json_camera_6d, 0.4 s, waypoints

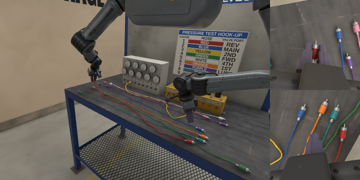R 279 150 768, 29 89 34, -11 39 -92, 0. L -352 -89 1287, -30 60 74, 88 -14 46, 16. Base. Camera 492, 5 -93 -37
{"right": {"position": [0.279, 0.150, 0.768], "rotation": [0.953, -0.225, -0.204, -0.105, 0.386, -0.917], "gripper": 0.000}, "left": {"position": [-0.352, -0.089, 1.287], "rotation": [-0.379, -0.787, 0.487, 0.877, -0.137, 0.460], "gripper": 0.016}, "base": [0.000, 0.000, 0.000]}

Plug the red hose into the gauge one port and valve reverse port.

{"right": {"position": [0.249, 0.180, 0.714], "rotation": [0.903, -0.159, -0.398, -0.330, 0.336, -0.882], "gripper": 0.032}, "left": {"position": [-0.352, -0.089, 1.287], "rotation": [-0.379, -0.787, 0.487, 0.877, -0.138, 0.461], "gripper": 0.000}, "base": [0.000, 0.000, 0.000]}
